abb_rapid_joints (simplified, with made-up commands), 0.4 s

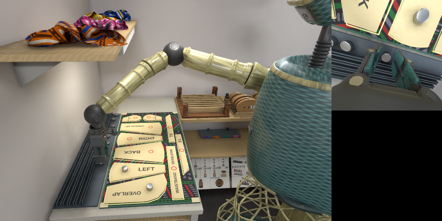R joints 104 7 56 74 -65 -64 40, 842 102 836, 0 1 -100, -31 95 1, 39. Torso joints 608. Base. Camera 374 756 1490, 21 -86 -47, -97 -24 1
MoveAbsJ [104.0,6.8,56.1,74.4,-65.5,-64.0,39.8], v10, fine, tool0;
g_MoveTo 38.7;
Set_torso [608.0];
Set_base [0.0,0.0,0.0];

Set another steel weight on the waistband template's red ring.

MoveAbsJ [102.7,6.0,54.8,73.6,-65.8,-62.5,39.7], v80, fine, tool0;
